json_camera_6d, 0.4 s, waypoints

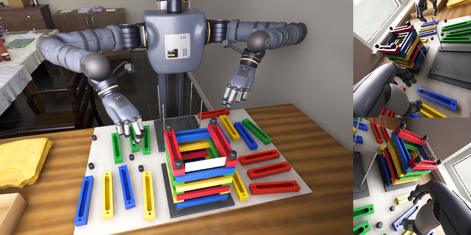R -140 54 607, -5 83 56, 78 38 -50, 39, tips 15 19 124, 24 73 125, 6 74 125, -10 40 66, -22 39 60. L 194 -58 724, -8 76 64, 51 -52 68, 38, tips 15 -20 124, 24 -73 125, 6 -73 125, -10 -40 66, -22 -39 60. Base. Camera 564, 0 -79 -61
{"right": {"position": [-0.140, 0.054, 0.607], "rotation": [0.626, -0.409, 0.664, 0.779, 0.378, -0.501], "gripper": 0.039, "thumb": [0.015, 0.019, 0.124], "index": [0.024, 0.073, 0.125], "middle": [0.006, 0.074, 0.125], "ring": [-0.010, 0.040, 0.066], "little": [-0.022, 0.039, 0.060]}, "left": {"position": [0.194, -0.058, 0.724], "rotation": [-0.858, -0.383, 0.344, 0.508, -0.525, 0.683], "gripper": 0.038, "thumb": [0.015, -0.020, 0.124], "index": [0.024, -0.073, 0.125], "middle": [0.006, -0.073, 0.125], "ring": [-0.010, -0.040, 0.066], "little": [-0.022, -0.039, 0.060]}, "base": [0.000, 0.000, 0.000]}

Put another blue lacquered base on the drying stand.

{"right": {"position": [-0.146, 0.101, 0.598], "rotation": [0.249, -0.478, 0.842, 0.968, 0.145, -0.204], "gripper": 0.036, "thumb": [0.015, 0.021, 0.124], "index": [0.024, 0.072, 0.125], "middle": [0.006, 0.072, 0.125], "ring": [-0.010, 0.041, 0.066], "little": [-0.022, 0.039, 0.060]}, "left": {"position": [0.181, -0.025, 0.766], "rotation": [-0.552, -0.624, 0.553, 0.829, -0.340, 0.445], "gripper": 0.035, "thumb": [0.015, -0.021, 0.124], "index": [0.024, -0.072, 0.125], "middle": [0.006, -0.073, 0.125], "ring": [-0.010, -0.040, 0.066], "little": [-0.021, -0.039, 0.060]}, "base": [0.000, 0.000, 0.001]}
